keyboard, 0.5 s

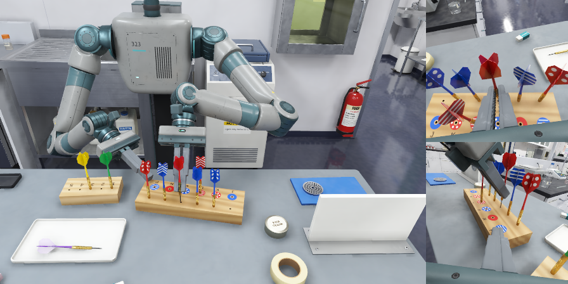R -180 565 705, 73 36 -58, -63 0 -78, 0. L -73 529 614, -1 71 -71, -100 0 2, 7. Camera 616, 2 53 85, 100 -3 0

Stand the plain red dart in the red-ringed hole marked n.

L> a27 r6 w41 e13 x7
